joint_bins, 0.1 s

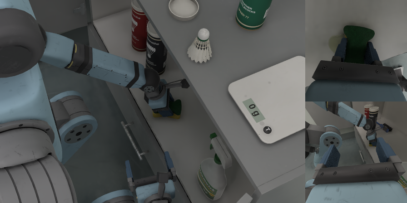R joints -18 18 -20 97 106 -55 70, 339 -102 277, 23 97 -7, 97 -22 7, 94. L joints 15 6 -33 48 19 -35 170, 548 151 26, 37 -21 -91, -50 -87 0, 45. Torso joints 186. Camera 83 -531 1421, 26 44 -86, 89 -44 4

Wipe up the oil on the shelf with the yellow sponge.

128 128 128 128 128 128 128 255 128 127 135 126 129 128 120 117 128
